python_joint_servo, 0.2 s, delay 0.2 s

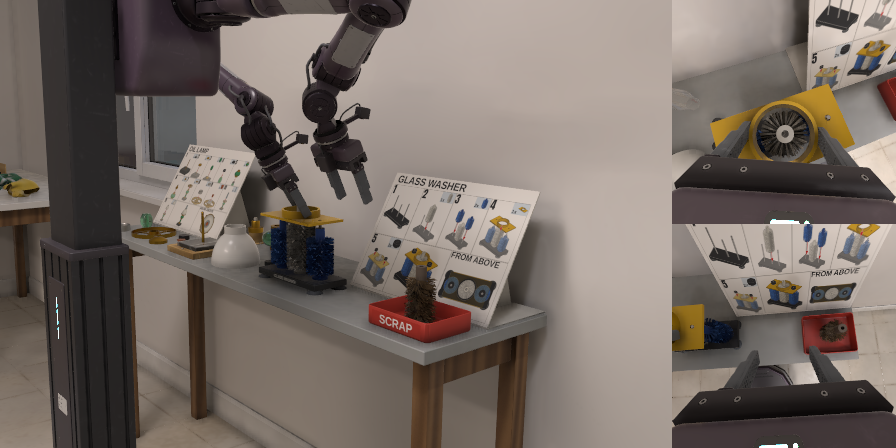R joints 89 72 -122 137 -49 -44 -40, 366 -230 996, 43 0 -90, 1 -100 0, 71. L joints 78 34 -118 110 -34 -41 -55, 444 53 923, 44 -20 -87, -41 -91 0, 93. Torso joints 875. Base. Camera -641 -1403 1221, 62 76 -18, 77 -63 1
right.servo_j([1.560, 1.251, -2.129, 2.390, -0.855, -0.775, -0.701])
right.gripper.move(0.071)
left.servo_j([1.354, 0.597, -2.058, 1.920, -0.600, -0.715, -0.961])
left.gripper.move(0.093)
torso.move(0.875)
base.move(0.000, 0.000, 0.000)

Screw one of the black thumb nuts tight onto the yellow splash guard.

left.servo_j([1.339, 0.590, -2.070, 1.902, -0.568, -0.717, -0.982])
left.gripper.move(0.078)
